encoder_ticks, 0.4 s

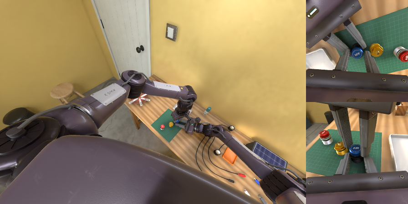R joints 35 33 -71 61 -33 35 -162, 478 -33 17, 11 92 -38, 99 -12 0, 30. L joints 72 1 -106 61 -68 -8 -165, 480 -22 45, 0 0 -100, -69 72 0, 35. Torso joints 836. Base. Camera 123 25 735, 52 21 -82, 37 -93 0
2441,2418,1244,2747,1678,2445,202,30,2871,2062,847,2748,1276,1954,168,35,836,0,0,2048

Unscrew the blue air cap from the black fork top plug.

2442,2417,1243,2746,1677,2444,202,0,2870,2059,848,2744,1275,1954,166,0,836,0,0,2048
